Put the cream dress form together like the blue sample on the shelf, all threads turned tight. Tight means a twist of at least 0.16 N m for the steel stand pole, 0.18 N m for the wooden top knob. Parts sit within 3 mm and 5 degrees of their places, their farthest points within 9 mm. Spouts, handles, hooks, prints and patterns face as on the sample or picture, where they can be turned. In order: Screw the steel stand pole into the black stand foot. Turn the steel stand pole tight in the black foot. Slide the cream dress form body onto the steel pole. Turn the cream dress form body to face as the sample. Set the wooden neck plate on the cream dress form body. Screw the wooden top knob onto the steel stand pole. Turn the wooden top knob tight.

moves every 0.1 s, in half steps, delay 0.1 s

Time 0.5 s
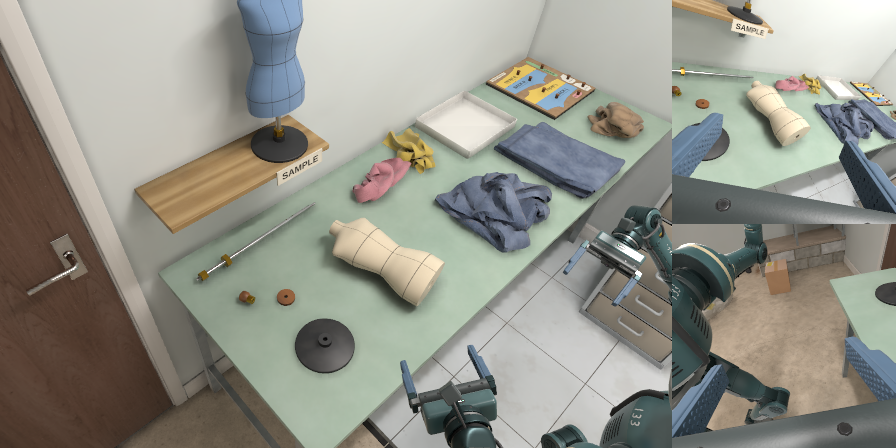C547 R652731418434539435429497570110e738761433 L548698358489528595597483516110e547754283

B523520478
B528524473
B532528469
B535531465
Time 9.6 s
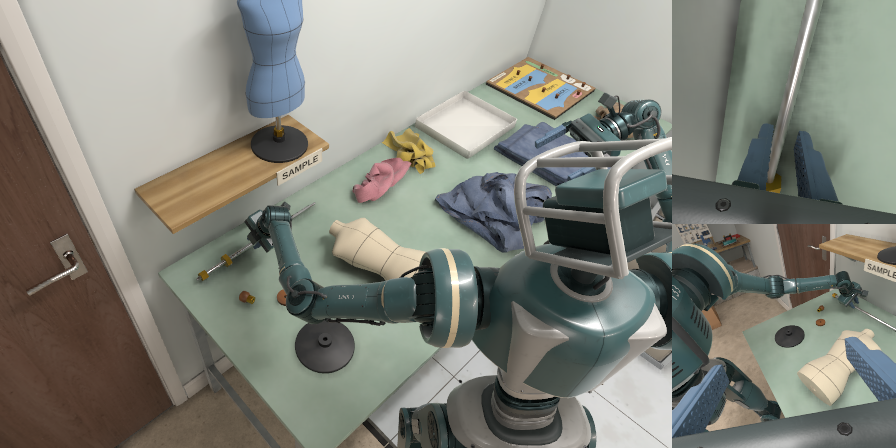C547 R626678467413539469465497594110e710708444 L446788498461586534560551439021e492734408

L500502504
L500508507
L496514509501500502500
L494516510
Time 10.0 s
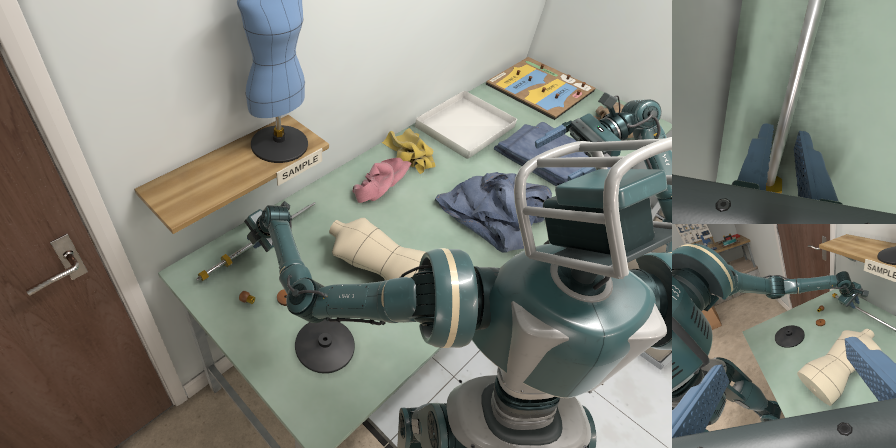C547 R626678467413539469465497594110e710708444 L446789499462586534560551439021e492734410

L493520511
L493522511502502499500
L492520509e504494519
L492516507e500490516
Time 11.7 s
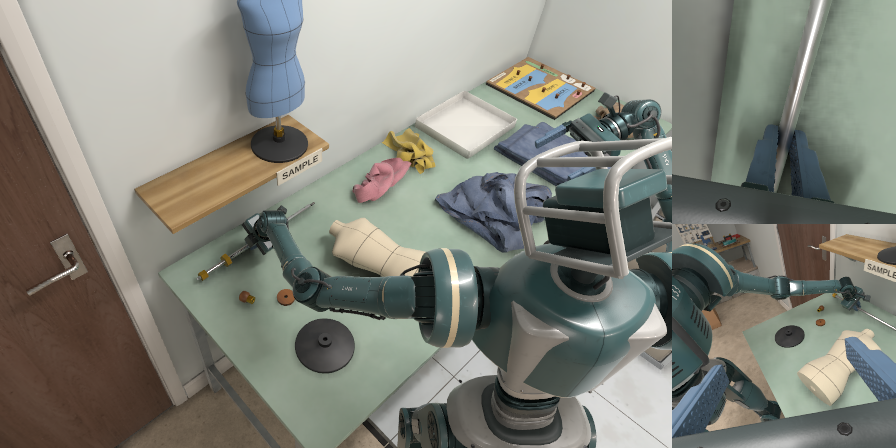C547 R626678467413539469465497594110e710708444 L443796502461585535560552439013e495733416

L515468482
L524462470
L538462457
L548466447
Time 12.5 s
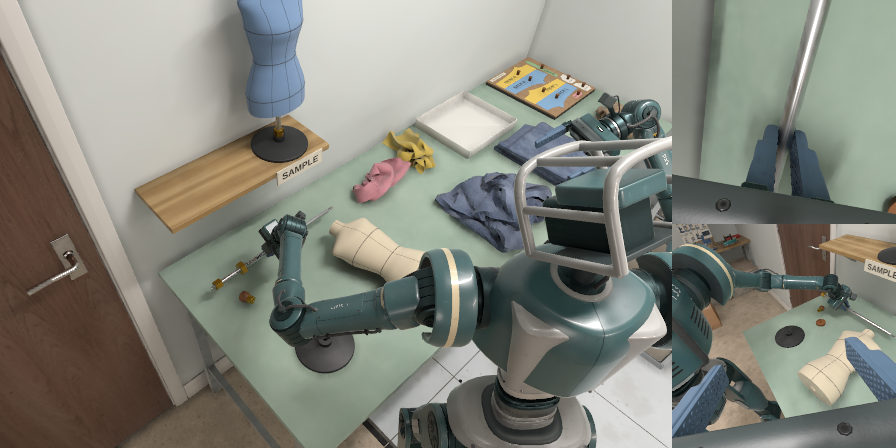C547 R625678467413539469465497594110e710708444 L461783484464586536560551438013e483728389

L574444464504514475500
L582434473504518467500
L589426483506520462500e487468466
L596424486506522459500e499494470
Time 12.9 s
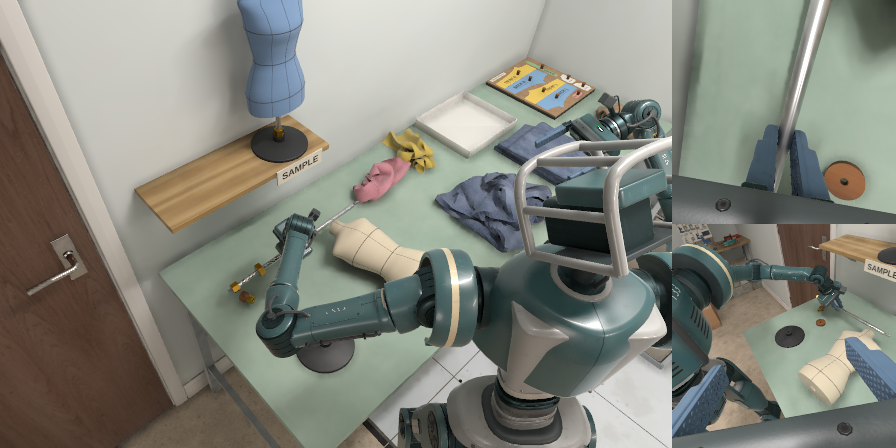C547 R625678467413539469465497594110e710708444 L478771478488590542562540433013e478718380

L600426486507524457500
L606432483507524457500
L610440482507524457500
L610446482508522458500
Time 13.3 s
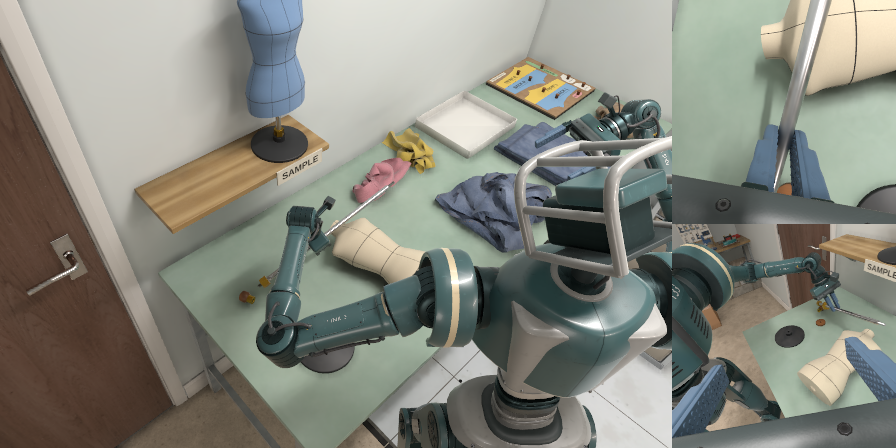C547 R625678467413539469465497594110e710708444 L500757474523586545560524423013e480722375

L601454483507520461500
L586462485508518465500
L564472491506514475500
L541482495503508485500
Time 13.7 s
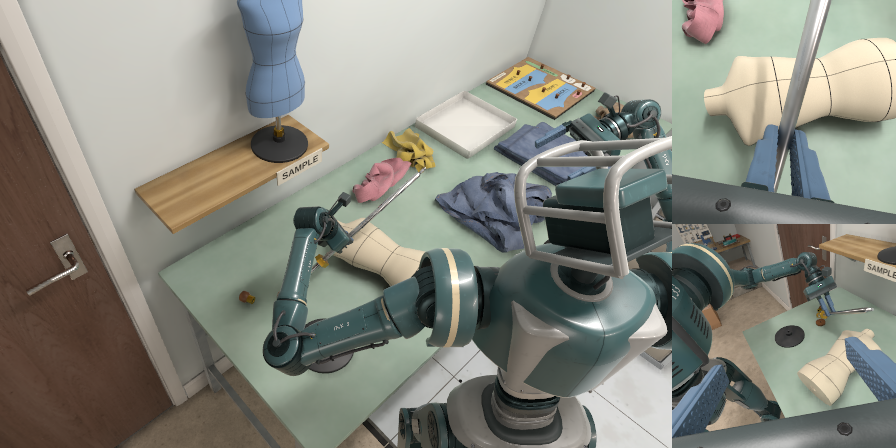C547 R625678467413539469465497594110e710708444 L517750471547576545554515417013e482726374

L519492496500504493500
L506496499
L500498500502500499500
hold
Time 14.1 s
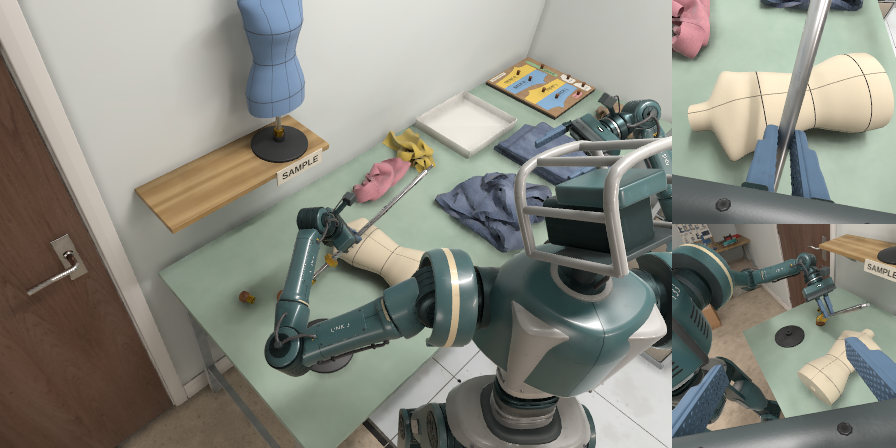C547 R625678467413539469465497594110e710708444 L521749471552574544553513416013e483728374

hold
B500500501
B500502509
B500505524
B501510542
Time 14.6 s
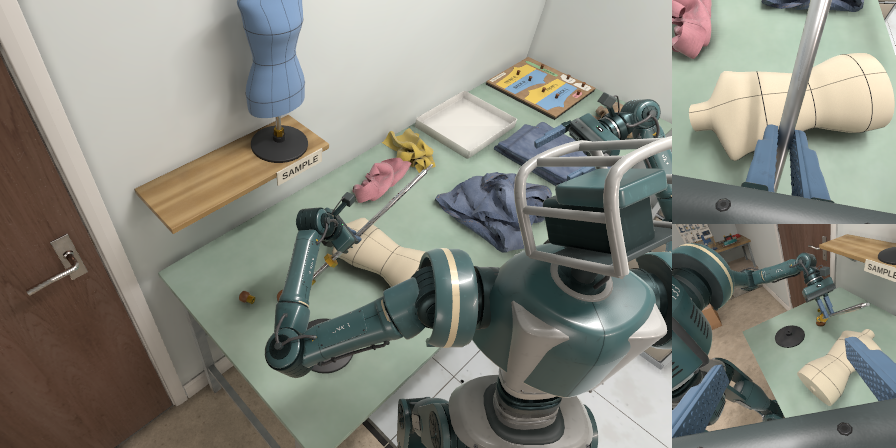C547 R624678467414539467464497593110e707708447 L519749469551574545554513417013e482728371

B501513556
B501515565
B501516569
B501516568
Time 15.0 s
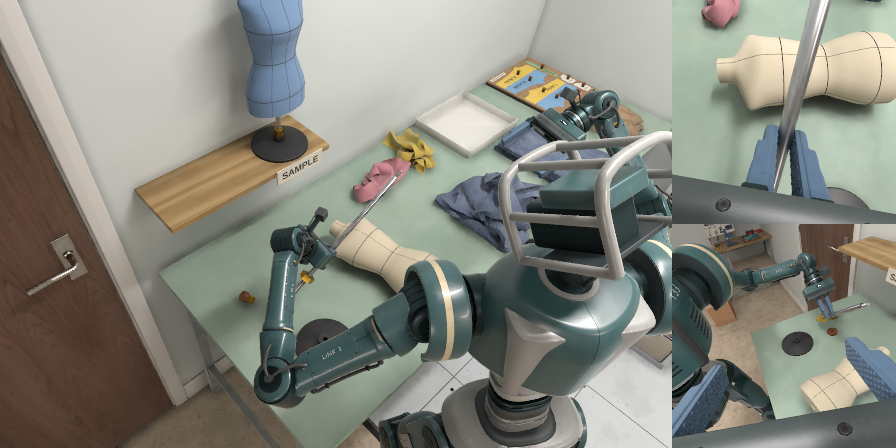C547 R605678468419539455451497587110e692708459 L501749456544573552565513426013e479728355

B501514561
B500511549
B500508533
B500504516
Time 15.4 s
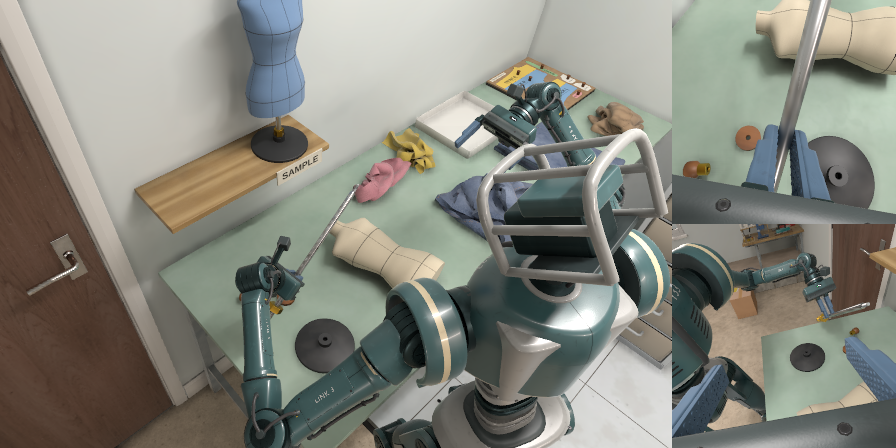C547 R579678466430539441435497576110e665708474 L480749433533573559579513440013e478728329

B502503510
B504505520
B507511537
B510516553
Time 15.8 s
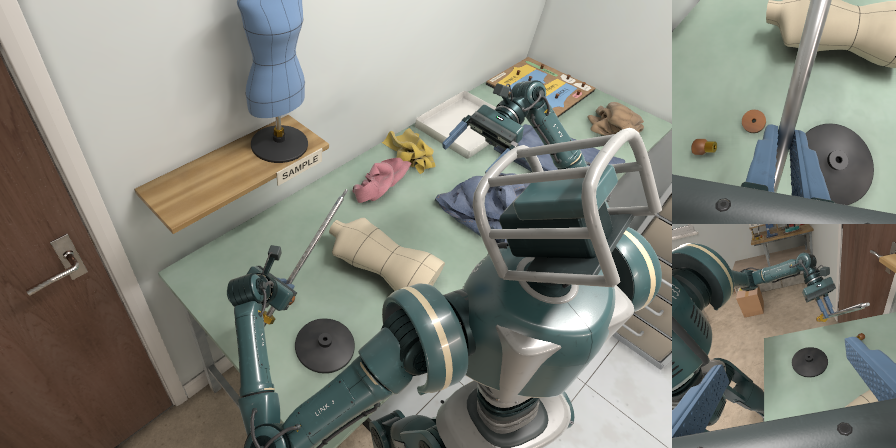C547 R575678466432538438432497573110e661708476 L476749429531574560581513443013e478728326

B512520564
B513521569
B513521569
B511520564
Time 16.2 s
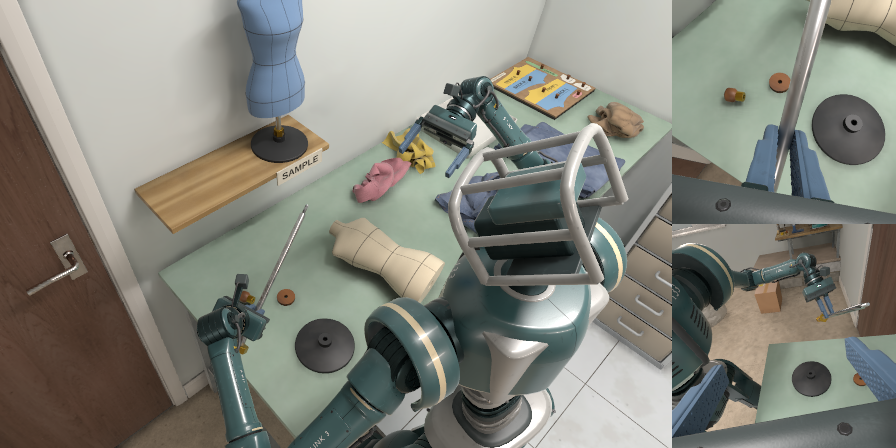C547 R545678461446539426419497558110e624708490 L456749405518573565591513460013e479728302

B509517554
B507512540
B505506523
hold
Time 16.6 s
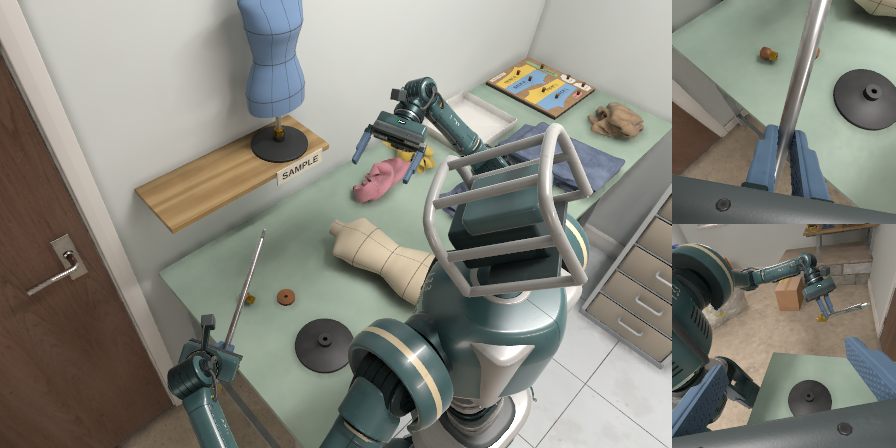C547 R526678453456539419411497546110e604708493 L445749386509573567595513473013e482728290

hold
hold
hold
hold
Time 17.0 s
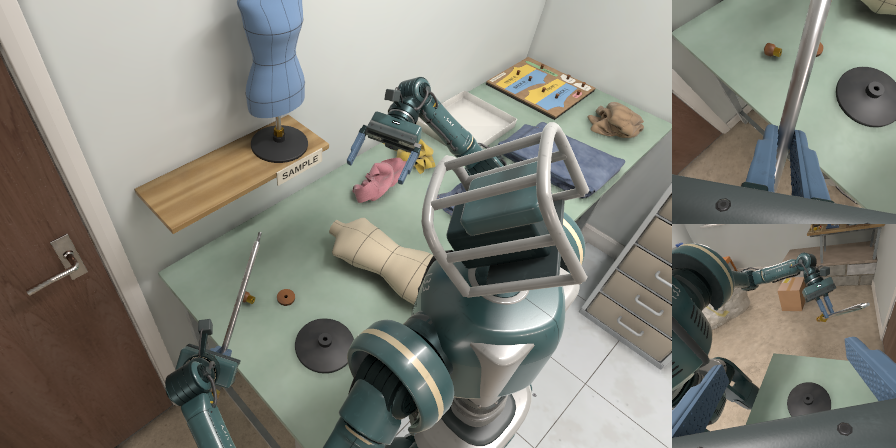C547 R525677453457539418411497545110e602708493 L445749385508574567596513474013e483728289

hold
hold
R500512500504500500500 L513494506505502497500
R501528502510502497490 L528490516510506494500
R502548503518502494500 L550482531518512487500
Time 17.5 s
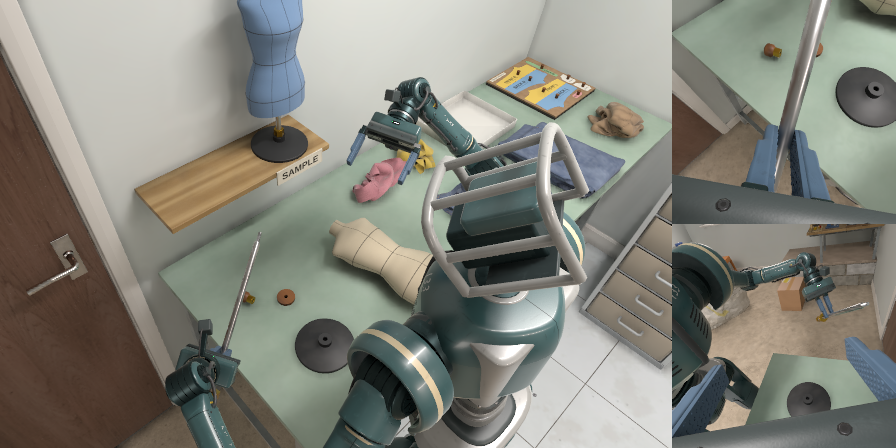C547 R524679453457541419411497545109e603708493 L446748386510572569596512473013e483729289

R502564503525502492500 L572476544524516481500
R501572506527504491500 L590472554531518477500
R503570505525504492500 L602470561536522474500
R502554503522502494500 L608466562538524473500
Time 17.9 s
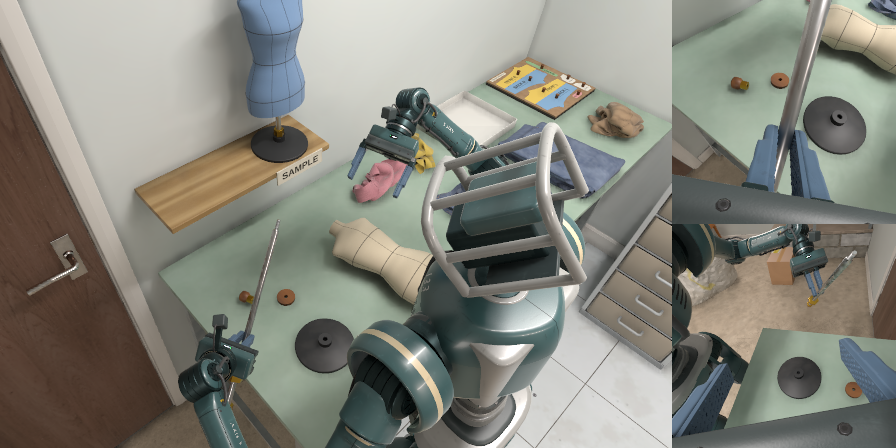C547 R524691454458554427412494547100e605709493 L460744394525558577594506465013e486735292

R502536503516502495500 L608468562538524473500
R499518503 L608470562538524473500
R500506500502500499500 L606470559538522473500
L596472553533520476500
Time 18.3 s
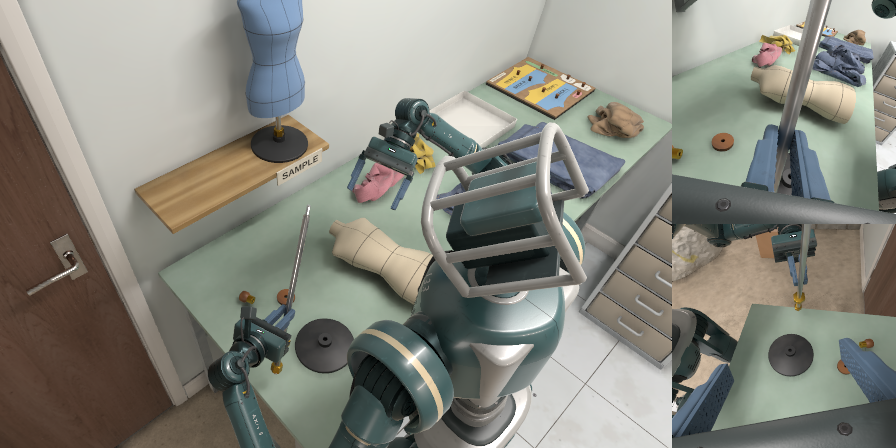C547 R525699454459563435412492547100e607710493 L482738408548529583587501450013e492746300

L582478545528518481500
R500500500 L559484533521512485500
L539490519515508489500
L518496508
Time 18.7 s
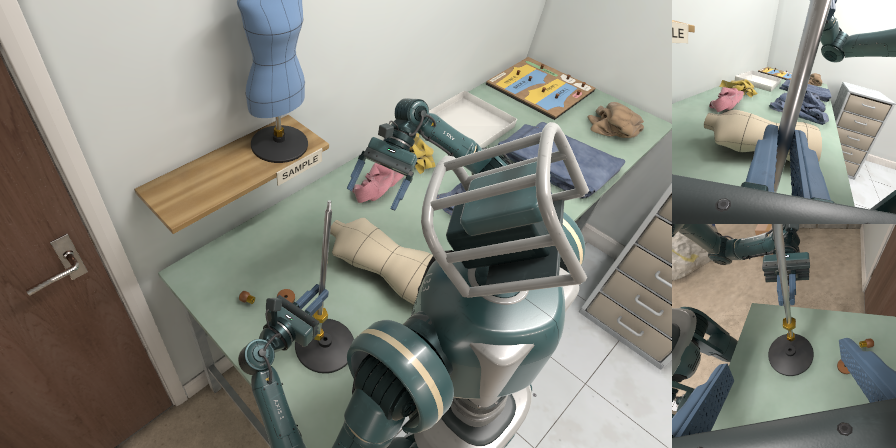C547 R525699454459564434412492547100e607710493 L500734417560504580580500440013e499756310

hold
hold
hold
L500502500
L500508500
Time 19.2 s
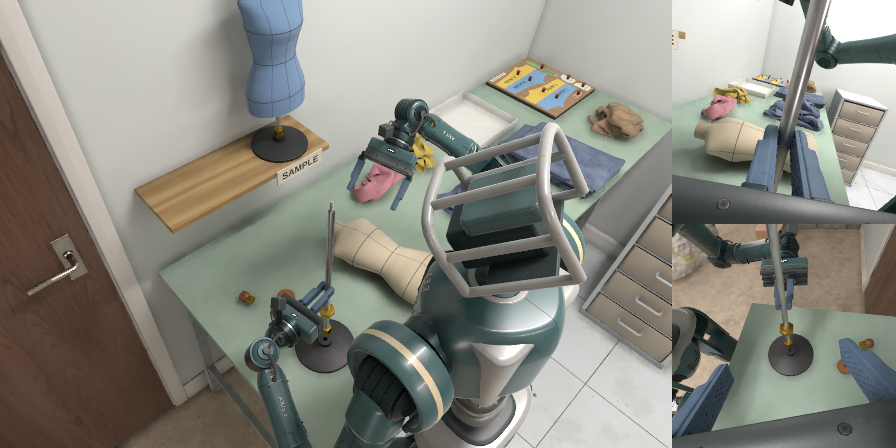C547 R525699454459563434412492547100e607710493 L502733418562500579579500438013e500757311

L500516500
L500520500502500499500
L500522500
L500524500
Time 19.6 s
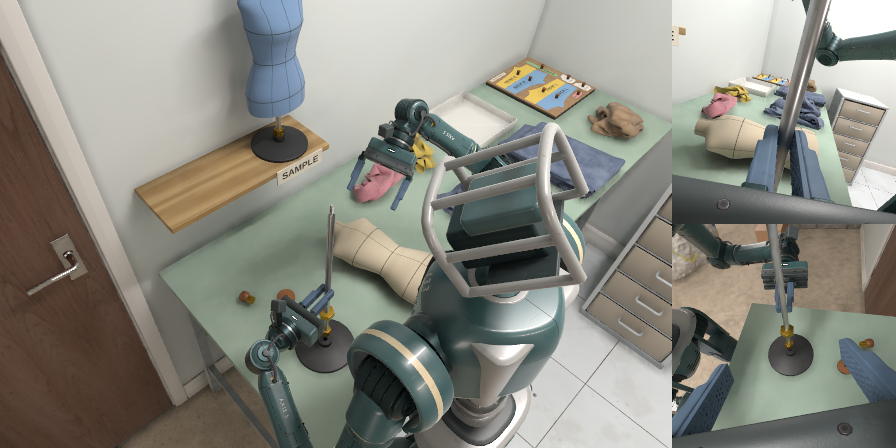C547 R525699454459563434412492547100e607710493 L502736419562500579579500438013e501757311

L500522500
L500518500
L501514502e510506506
L501510502
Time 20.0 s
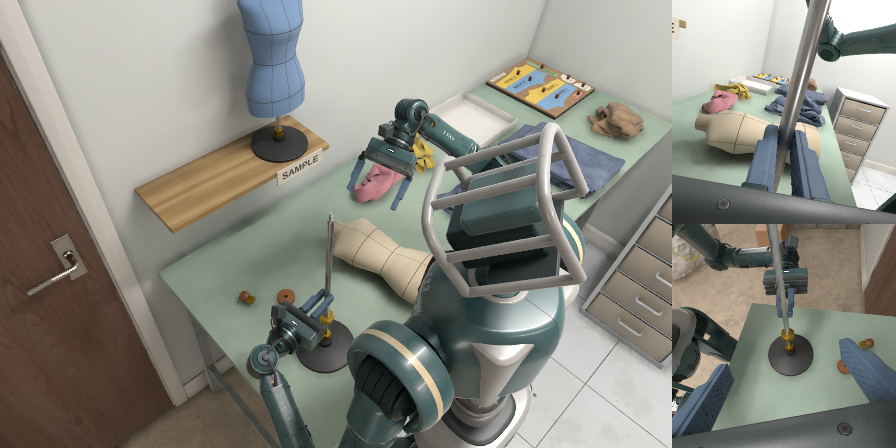C547 R525699454459563434412492547100e607710493 L502741419562500579579500438013e503758311

L500506500
L500504500
hold
hold
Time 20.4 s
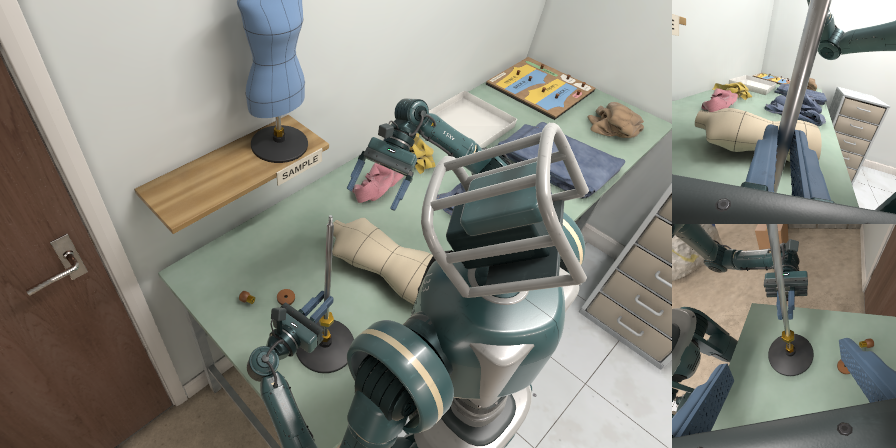C547 R525699454459563434412492547100e607710493 L502743418562499579579500438013e505759312

L500500500500500500500
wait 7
L500498500500500500523
L500500500
hold
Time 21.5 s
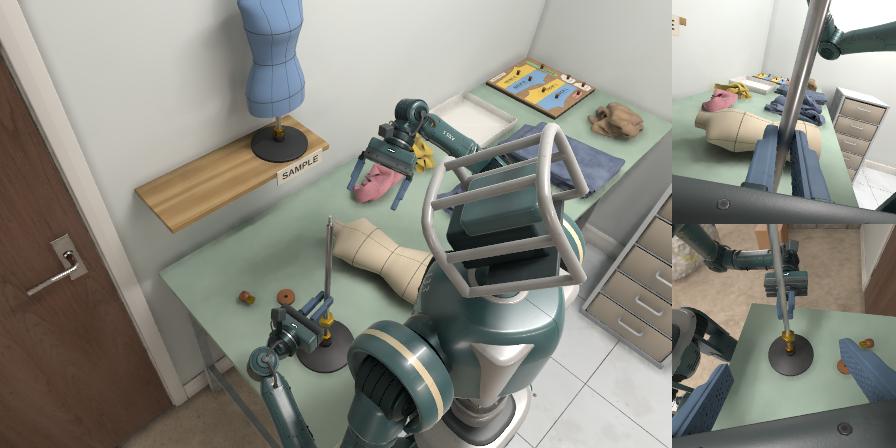C547 R525699454459563434412492547100e607710493 L502743418562499579579500438023e505759312

hold
hold
hold
hold
L501492502497500502500
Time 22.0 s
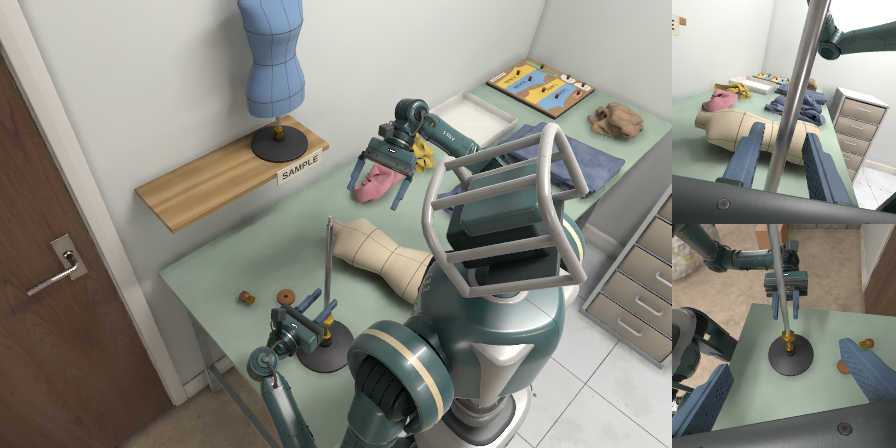C547 R525699454459563434412492547100e607710493 L502743418562499579579500438036e505759312

L503480501493500504500
L504458502487500510500
L502434503483500515500
L502410503478500518500
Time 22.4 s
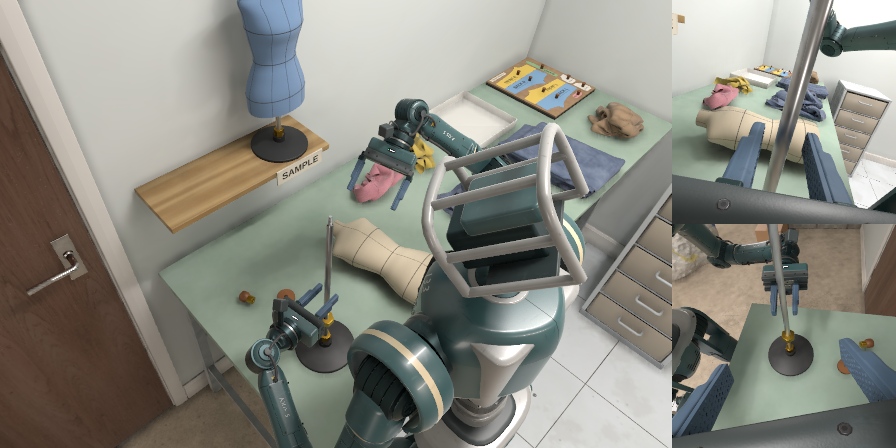C547 R525699454459563434412491547100e607710493 L502736419561508579579500438036e500757311

L502394503473500521500
L502392503471500522500e378434557
L501400502471500522500e401448592
L501410502473500521500e414442606
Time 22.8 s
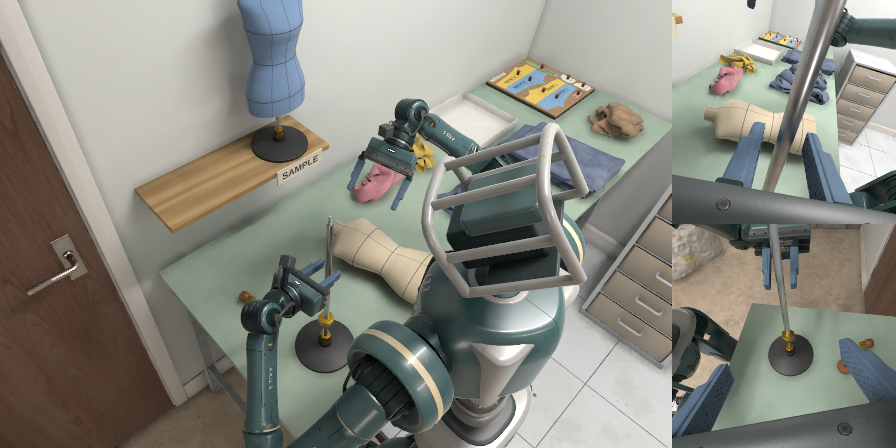C547 R525699454459563434412491547100e607710493 L503712420558535574579500438036e472743323

L501422502470500524500e412416600
L500432500467500526500
L497442499462500529500
L497454499457500534500
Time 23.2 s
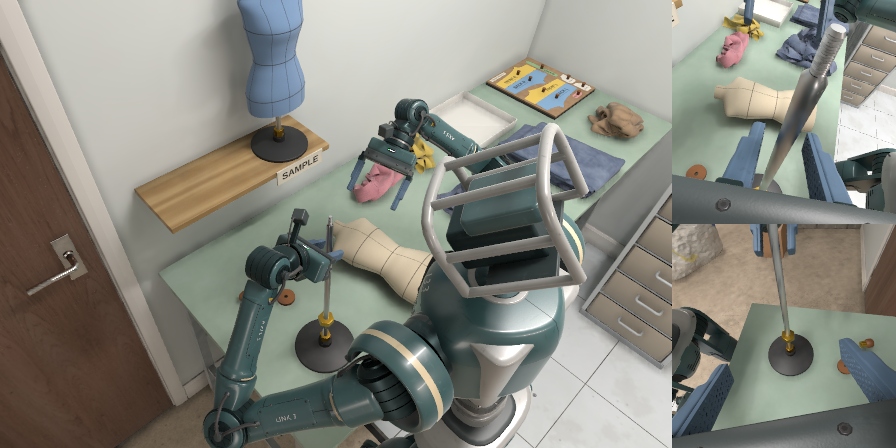C547 R525699454459564434412492547100e607710493 L503698420549562561579500438036e456722343

L499464498455500538500e466364585
L498472497451500540500e477354564
Re497502499 L494478494450500541500e493348548
L493482492450500541500e509354543
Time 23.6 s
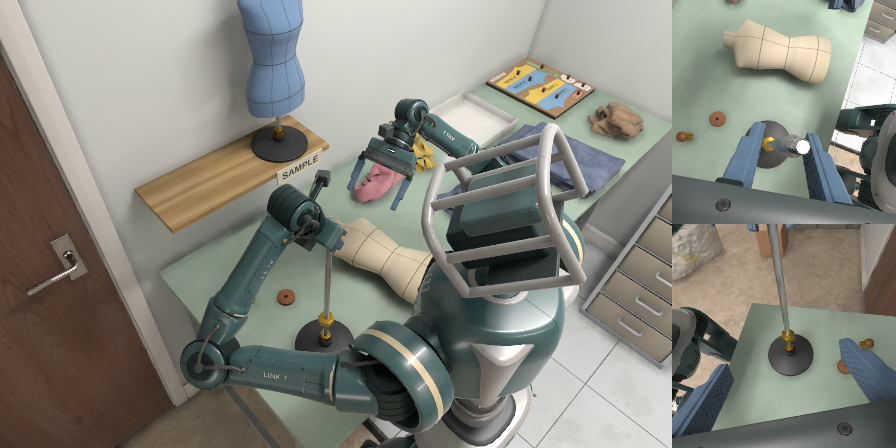C547 R525699454459563434412492547100e607710493 L502692419527590534579499438036e451692358

L493486492455500538500e519376537
L494490494461500532500e524400530
L495492496470500524500e525424523
L497494495480500517500e521446516
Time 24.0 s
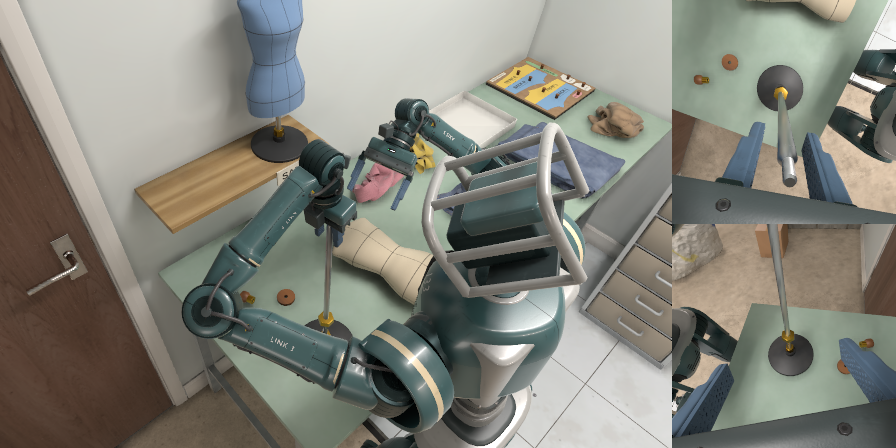C547 R525699454459563434412491547100e607710493 L501690418506600507579500438036e454674364

L498496497489500509500
L499498498496500505500
hold
hold
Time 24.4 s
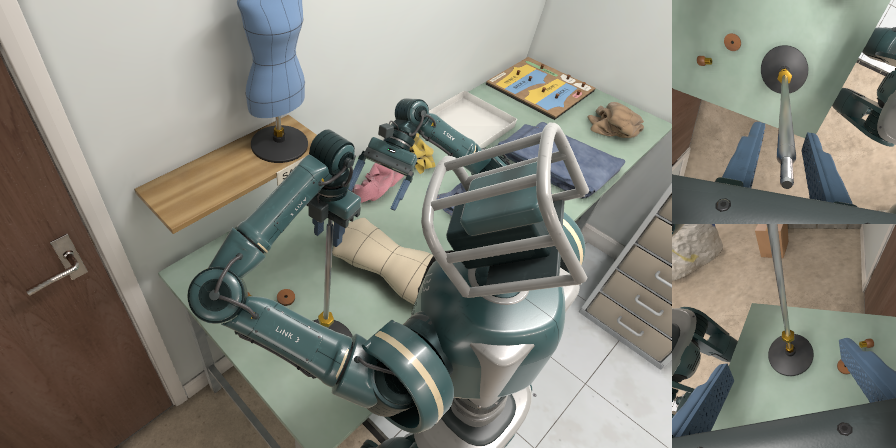C547 R525699454459563434412491547100e607710493 L501689417500600500579500438036e457667366

L505500504502500499486
L506500506502500499464e503490498
Le503488498
hold
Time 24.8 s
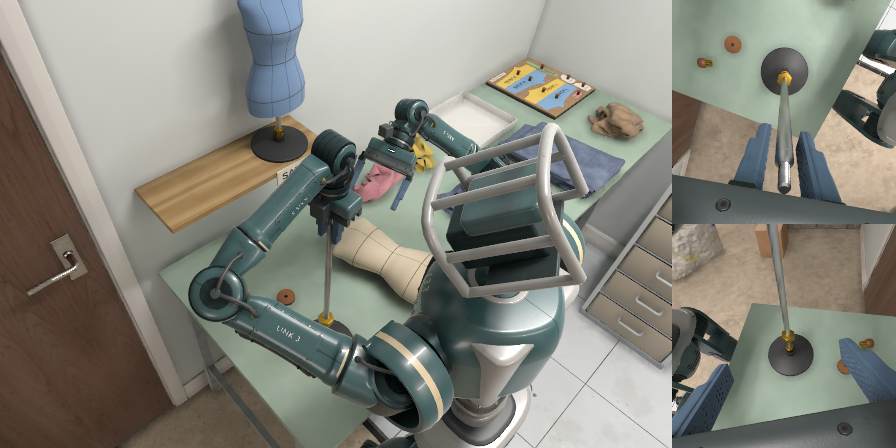C547 R525699454459563434412492547100e607710493 L501689418500600501579500439020e457666366

hold
hold
hold
L500500500500508500500e501496497
L500502500500542500500e504476484
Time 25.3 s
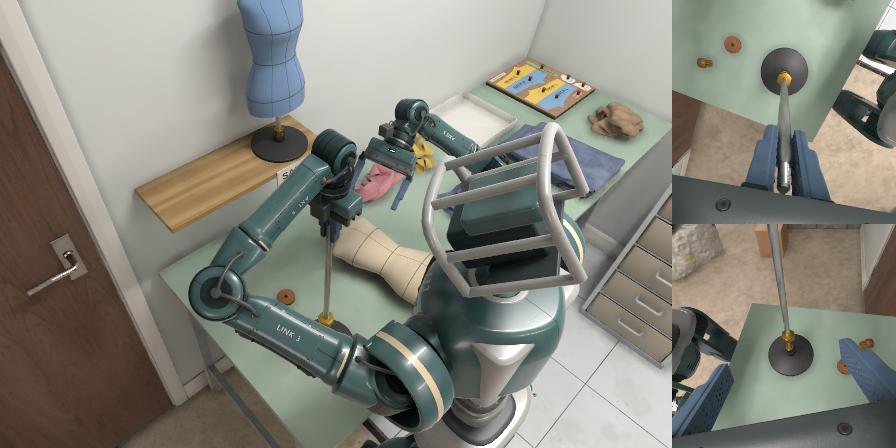C547 R525699454459563434412491547100e607710493 L502689418500600500579500438014e457665366

L500502500499580498500e509456472
L500502500499600498500e513448467
L500504500499604498500e513454471
L500504500498604501500e508476486
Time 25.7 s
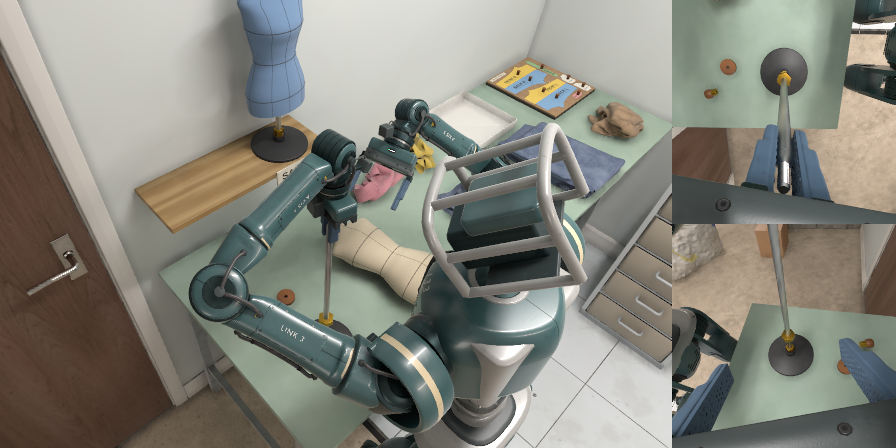C547 R525699454459563434412491547100e607710493 L502689418500600501541500409014e459658361

L500504500498602501500e504490495
L498504501497604499500e500500500
L498506501497604499500e500500500
L498506501497604499500e498504504
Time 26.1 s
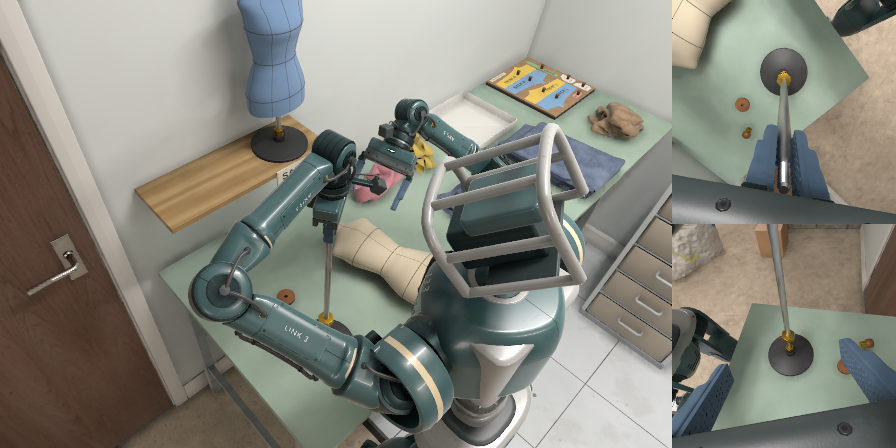C547 R525699454459563434412492547100e607710493 L502689418500600501468501405014e460654359

L498506501497604499500e499502503
L498506501497604499500e498506504
L500506500497604499500e501500502
L500506500497604499500
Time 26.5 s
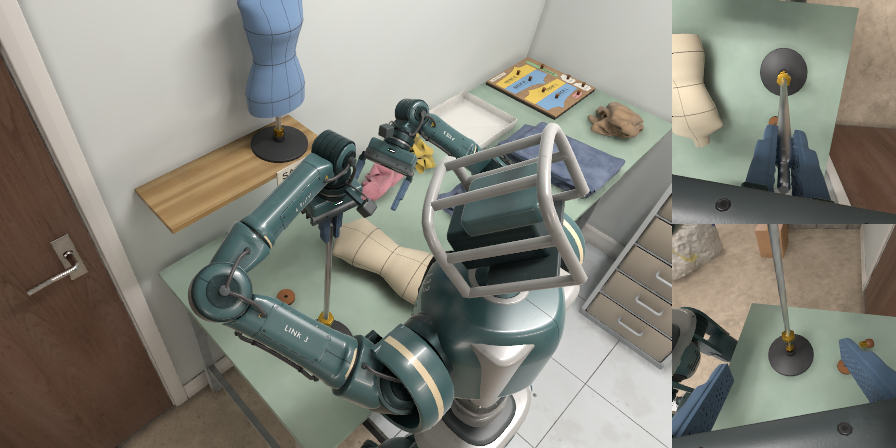C547 R525699454459563434412491547100e607710493 L502689418500600501412500453014e460654358

L501506502497600499500
L499506503497590499500e493524516
L500506500498576501500
L500506500498556501500
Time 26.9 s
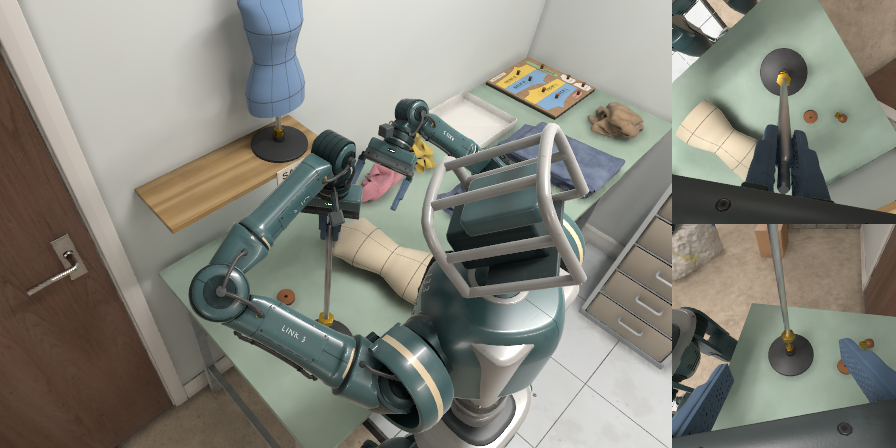C547 R525699454459563434412491547100e607710493 L501689418500600501404500528014e459658361

L501506502498540501510
L501506502498522501508
hold
hold
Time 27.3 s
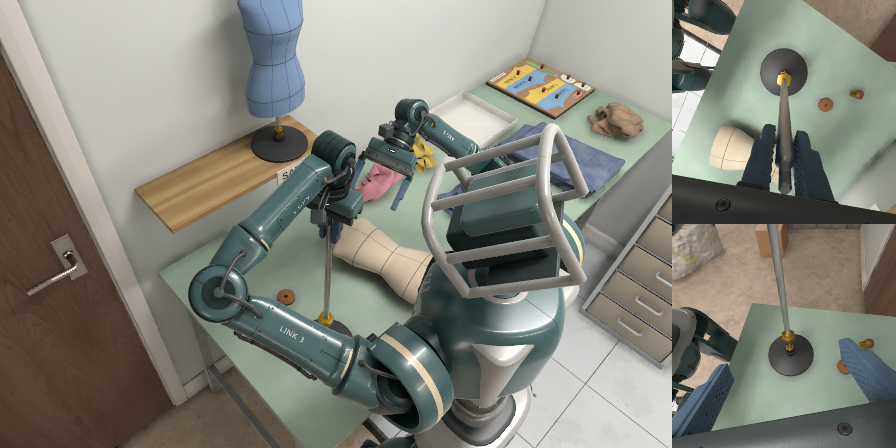C547 R525699454459563434412492547100e607710493 L502690418500600500414500551022e458660362

L500498500500500500500
hold
hold
hold
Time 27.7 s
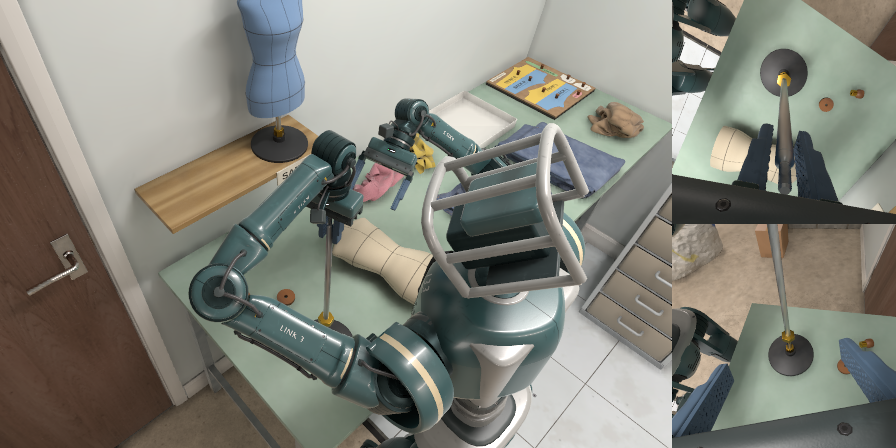C547 R525699454459563434412491547100e607710493 L502690418500600500414500551022e458660362

L500500500500456500500
L499500498500410500500e507474484
L499498498500390500500
L500498500501390502500
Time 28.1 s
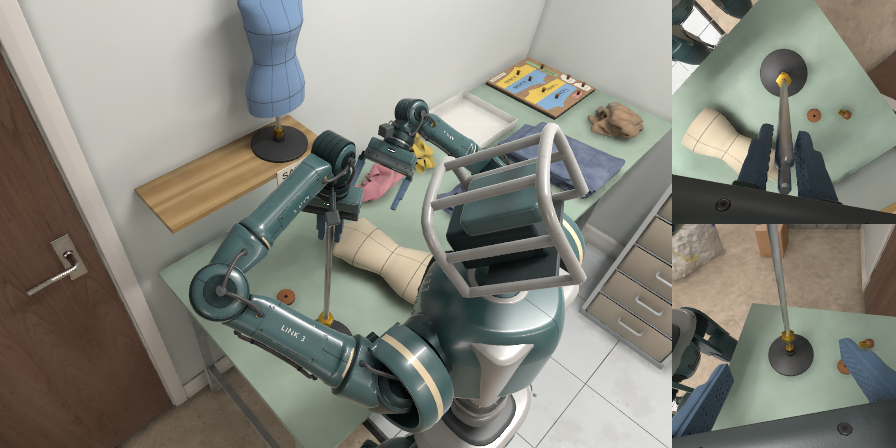C547 R525699454459563434412492547100e607710493 L501690418500600500401500512022e459657361

L500498500501390502500e513468483
L500498500500388500500
L500498500500388500500
L500500500500388500500e515470482
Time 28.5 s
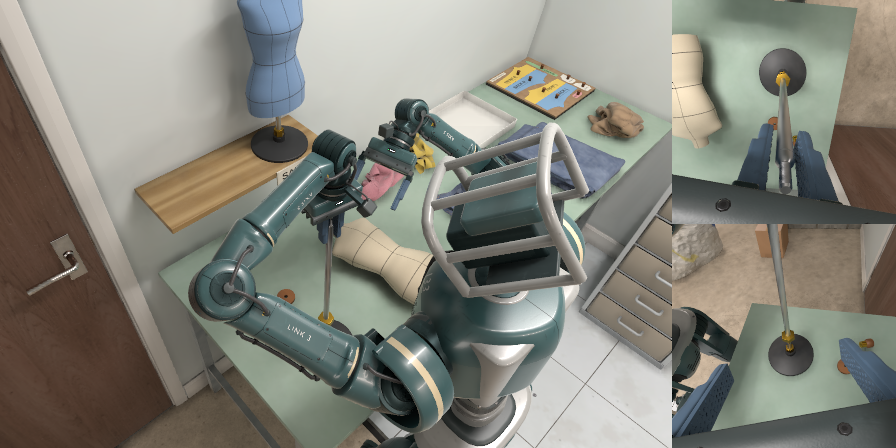C547 R525699454459563434412491547100e607710493 L502689418500600500429500429022e462650357

L500500500501390502500
L500498500501390502500
L500500500500390500500e519470484
R500500500 L500500500500388500500
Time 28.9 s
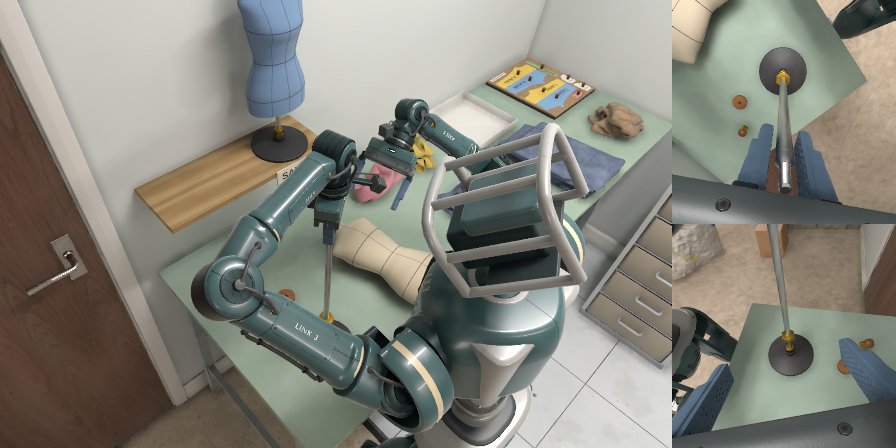C547 R525699454459563434412492547100e607710493 L502689418500600500492500400022e464645354

L500500500501388502500
L500500500501390502500e523468484
L500500500500390500500
L500500500500390500500
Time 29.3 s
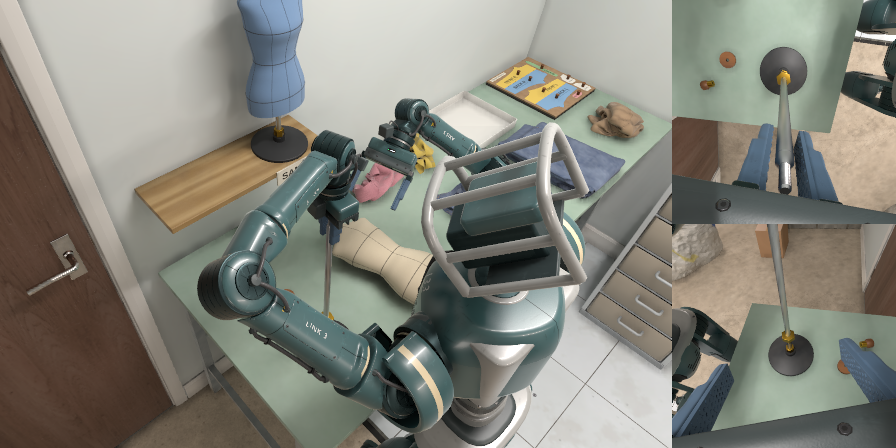C547 R525699454459563434412492547100e607710493 L501689418500600500567500426022e469639351

L500500500501390502500e531468486
L500500500501388502500
L502498499501388502500
L500500500500390500500e524480493
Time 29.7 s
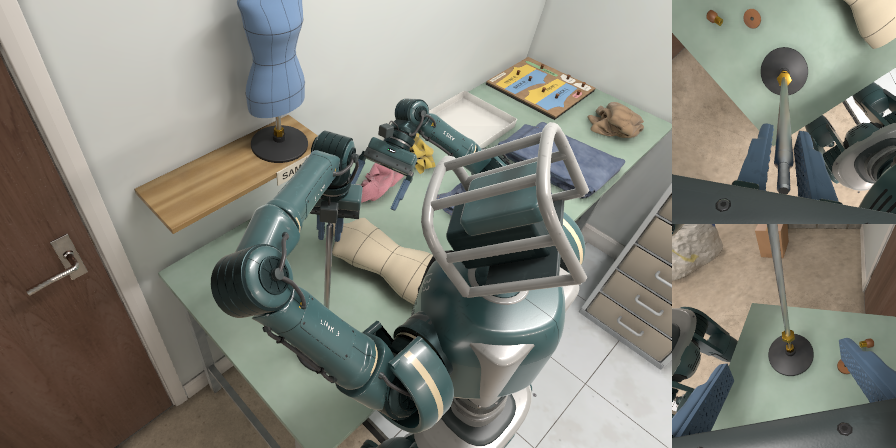C547 R525699454459563434412492547100e607710493 L502689418500600500600500497022e475632348

L500500500500390500500e511492498
L500500500500390500500e504498500
L500500500501390502500e503498501
L500500500499388503500e500500500
